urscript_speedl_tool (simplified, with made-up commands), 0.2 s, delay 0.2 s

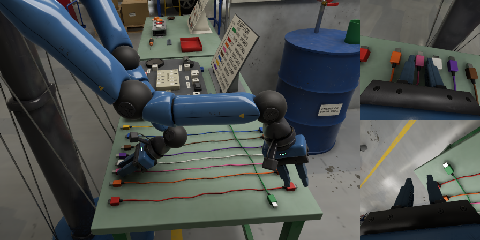R 276 509 454, 40 90 -16, -83 43 35, 32. L -218 615 619, -82 57 -2, -3 0 100, 26. Base. Camera 634, -2 56 83, 100 4 0

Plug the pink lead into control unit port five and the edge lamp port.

right: speedl(in_tool([0.000, 0.000, 0.000, 0.00, 0.00, 0.00]), a=5)
right: rq_move(169)
left: speedl(in_tool([0.000, 0.000, 0.000, 0.00, 0.00, 0.00]), a=5)
left: rq_move(255)
set_base([0.000, 0.000, 0.00])
